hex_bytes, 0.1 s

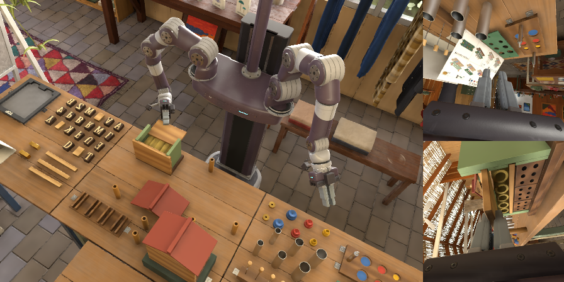R -144 1239 1031, 12 0 -99, 0 100 0, 9. L 497 1070 550, 26 64 -72, 94 -1 33, 14. Base. Camera 1352, 5 80 60, 100 -6 0

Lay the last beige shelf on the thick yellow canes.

840806864800800800FFB800800800800800800DA6800800800
